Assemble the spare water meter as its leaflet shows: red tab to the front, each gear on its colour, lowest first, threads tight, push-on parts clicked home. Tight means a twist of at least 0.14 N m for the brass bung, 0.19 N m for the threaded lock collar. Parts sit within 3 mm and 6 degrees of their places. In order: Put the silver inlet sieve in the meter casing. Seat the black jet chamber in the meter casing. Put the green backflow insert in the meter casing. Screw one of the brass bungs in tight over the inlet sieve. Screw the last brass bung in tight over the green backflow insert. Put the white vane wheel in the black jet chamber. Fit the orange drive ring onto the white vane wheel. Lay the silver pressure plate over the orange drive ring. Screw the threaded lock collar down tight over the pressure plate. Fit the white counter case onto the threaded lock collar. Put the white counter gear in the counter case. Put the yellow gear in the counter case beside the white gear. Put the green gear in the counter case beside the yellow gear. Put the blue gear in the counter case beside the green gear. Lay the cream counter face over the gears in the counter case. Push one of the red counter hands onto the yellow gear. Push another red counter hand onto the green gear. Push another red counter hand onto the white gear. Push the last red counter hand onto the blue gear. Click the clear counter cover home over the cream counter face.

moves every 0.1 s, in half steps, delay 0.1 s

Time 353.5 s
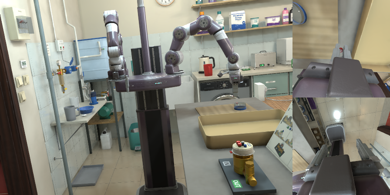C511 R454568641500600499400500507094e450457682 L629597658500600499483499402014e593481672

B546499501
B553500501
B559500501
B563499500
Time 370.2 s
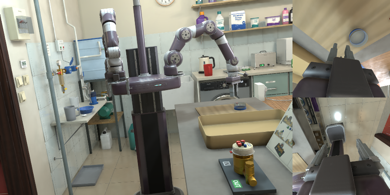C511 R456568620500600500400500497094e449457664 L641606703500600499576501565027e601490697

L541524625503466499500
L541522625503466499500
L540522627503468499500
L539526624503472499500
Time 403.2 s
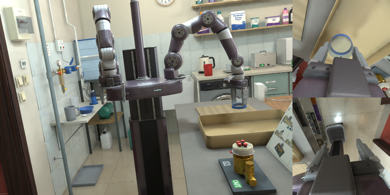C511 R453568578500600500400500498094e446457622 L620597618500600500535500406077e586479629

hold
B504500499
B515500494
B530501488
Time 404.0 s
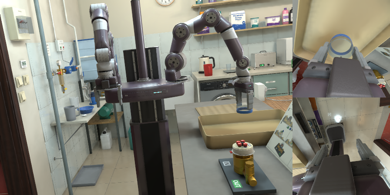C511 R449568556500600500400500504094e445457601 L618597586500600500529500404077e585479599

B535500486
B520500492
hold
hold
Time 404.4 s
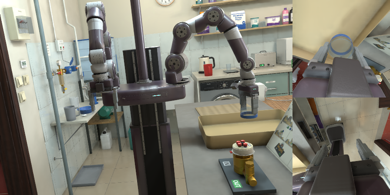C511 R446568548500600500400500507094e443457594 L616597573500600500527500404077e584478588

hold
hold
hold
hold
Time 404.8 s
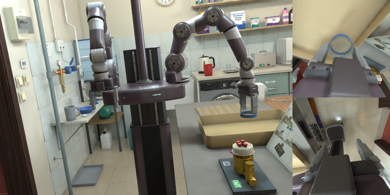C511 R447568549500600500400500507094e443457593 L617597574500600500527500404077e584479587

hold
hold
hold
hold
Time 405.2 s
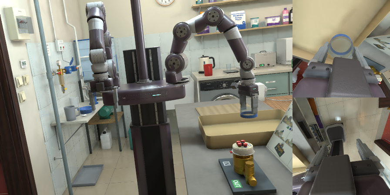C511 R447568549500600500400500507094e443457593 L617597574500600500527500404077e584479587

L488496476500508500500
L474492446500516500500
L460488416500524500500
L451484395500530500500
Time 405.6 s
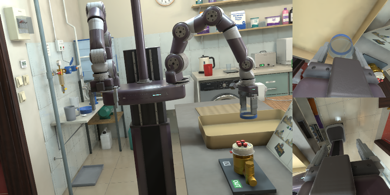C511 R447568549500600500400500507094e443457593 L612596563500600500516500401077e581478581

L447484385497534501500
L445484379497534501500
L445484379497532501500
L445484381497530501500
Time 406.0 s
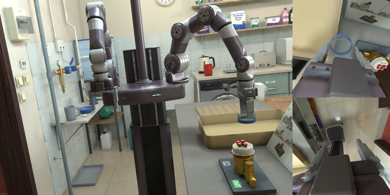C511 R446568549500600500400500507094e443457593 L600593538501600501491501400077e572478568

L445484379496528503500
L444484378499526502500
L444486378499524502500
L445490379497522501500
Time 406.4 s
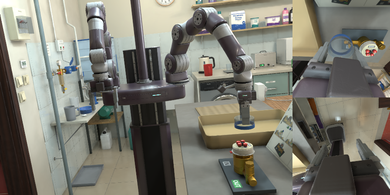C511 R446568549500600500400500507094e443457593 L588590512500600501472502404077e565483555

L446496382497520501500
L450504388497516501500
L462520417497512501500
L477532452496508500500
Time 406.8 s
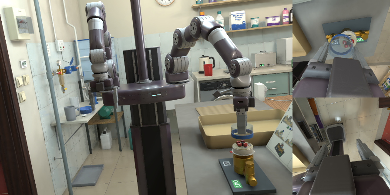C511 R446568549500600500400500507094e443457594 L578592489500600502461502408077e559493542

L490524479
hold
hold
hold
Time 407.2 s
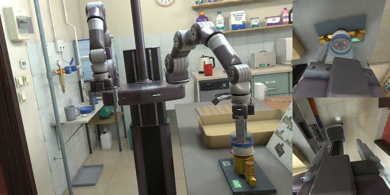C511 R446568549500600500400500507094e443457594 L577595486500600500459500409077e559496540

hold
hold
hold
L500498504
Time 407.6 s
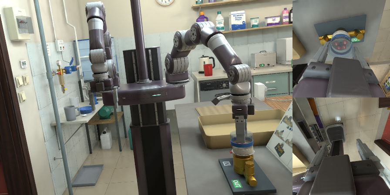C511 R446568549500600500400500507094e443457593 L577595486500600500459500409077e559496540

hold
hold
hold
L501502503
L504506502
